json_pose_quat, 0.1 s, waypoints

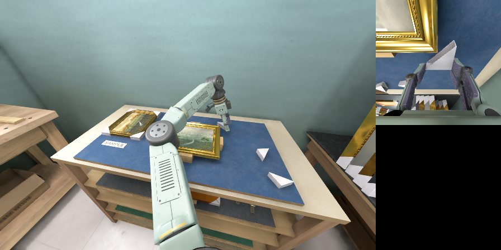R 858 32 77, 6 -39 -92, 99 15 0, 57. Base. Camera 238 31 481, 77 29 -57, 36 -93 0
{"arm": {"position": [0.858, 0.032, 0.077], "rotation": [0.154, 0.639, 0.742, -0.131], "gripper": 0.057}, "base": [0.000, 0.000, 0.000]}

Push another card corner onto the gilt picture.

{"arm": {"position": [0.857, 0.034, 0.077], "gripper": 0.056}}
